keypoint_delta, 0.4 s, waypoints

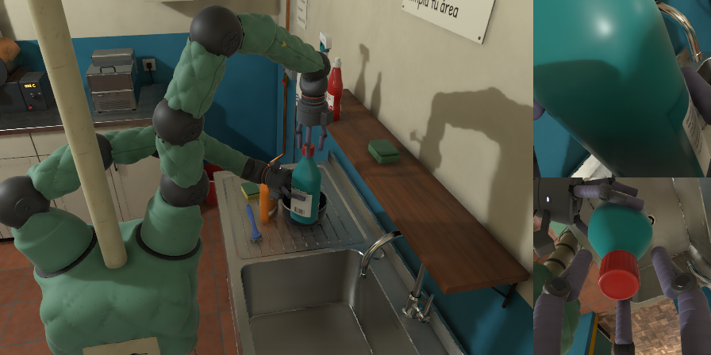R 124 579 1026, 0 100 0, 96 0 28, 58. L 144 731 1030, 85 0 -53, -53 0 -85, 96. Camera 1970, 0 55 83, 100 0 0

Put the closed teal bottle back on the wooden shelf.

R487524445499498599542455605 L499499499516501525485502475
